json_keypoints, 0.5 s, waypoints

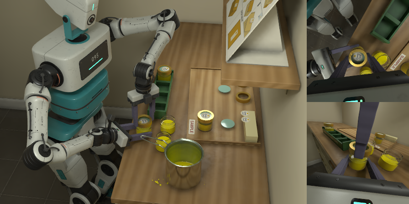R 366 12 22, 40 85 -34, 90 -43 0, 65. L 367 12 80, -1 -1 -100, 50 86 -1, 70. Base. Camera 1087 -1220 1290, -38 69 -61, 88 47 -1
{"right": {"points": [318.0, -89.9, 63.0, 327.4, 30.4, 22.1, 404.7, -6.0, 22.1]}, "left": {"points": [368.4, 12.4, 200.3, 389.3, 50.2, 79.7, 344.1, -27.2, 80.9]}, "base": [0.0, 0.0, 0.000]}

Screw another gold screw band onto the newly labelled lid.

{"right": {"points": [318.3, -89.7, 63.0, 332.7, 28.2, 22.0, 399.9, -3.4, 22.0]}, "left": {"points": [366.6, 11.4, 205.5, 386.6, 45.7, 85.4, 346.4, -23.1, 85.5]}}
